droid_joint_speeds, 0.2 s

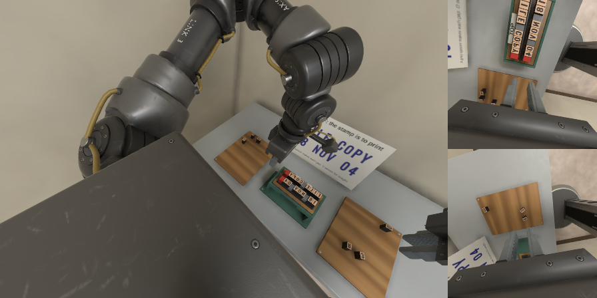R joints 125 27 -110 131 -66 21 99, 403 -176 187, 0 0 -100, -100 -7 0, 21. L joints 118 21 -104 135 -69 16 -62, 378 137 159, 0 0 -100, -100 -8 0, 21. Torso joints 663. Base. Camera 98 54 550, 38 45 -81, 77 -64 0

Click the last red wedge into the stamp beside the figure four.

[0.00, 0.03, -0.01, 0.00, 0.00, 0.00, -0.03, 0.81, 0.33, 0.68, -0.13, 0.23, -0.09, 0.26, -0.47, 0.81, -0.001, 0.000, 0.000, 0.00]
